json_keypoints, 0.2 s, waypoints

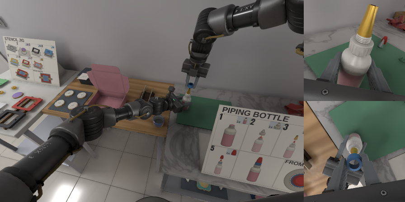R 604 -269 186, 0 0 -100, -57 -82 0, 28. L 605 -274 69, 31 -92 -26, -95 -32 0, 46. Camera 130 -10 593, 69 -9 -72, -13 -99 0
{"right": {"points": [603.9, -269.0, 306.2, 617.4, -249.7, 186.2, 590.2, -288.7, 186.3]}, "left": {"points": [568.4, -164.3, 99.8, 574.1, -284.7, 69.1, 636.3, -263.9, 69.0]}}

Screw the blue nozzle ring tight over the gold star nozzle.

{"right": {"points": [603.7, -269.1, 300.0, 616.2, -251.2, 180.0, 591.0, -287.3, 180.0]}, "left": {"points": [568.7, -164.8, 99.6, 575.8, -284.8, 69.0, 635.4, -264.8, 68.8]}}
